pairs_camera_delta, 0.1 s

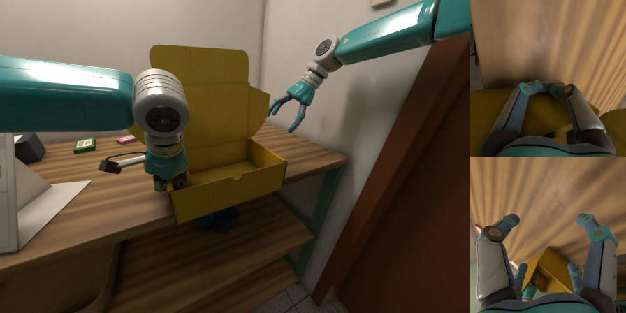R 162 -124 536, -48 74 47, 22 63 -75, 110, tips 0 -62 123, 62 0 123, 0 61 123, -61 0 123. L -158 60 374, -27 62 73, -94 -33 -6, 9, tips 0 6 123, 9 0 122, 0 -16 123, -23 0 124. Base. Head -16 28. Camera 1103, 0 -89 -46

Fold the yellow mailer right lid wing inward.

R: position x=-19 y=+1 z=+2 rotation rx=+1.0 ry=-2.4 rz=-0.7 grip=+1 thumb thumb_x=+0 thumb_y=+0 thumb_z=+0 index index_x=+1 index_y=+0 index_z=-1 middle middle_x=+0 middle_y=+1 middle_z=+0 ring ring_x=+0 ring_y=+0 ring_z=+0 | L: position x=-2 y=+18 z=+8 rotation rx=+1.4 ry=-0.7 rz=+1.3 grip=-9 thumb thumb_x=+1 thumb_y=-5 thumb_z=-3 index index_x=-6 index_y=+0 index_z=-3 middle middle_x=+0 middle_y=+8 middle_z=-3 ring ring_x=+11 ring_y=+0 ring_z=-4
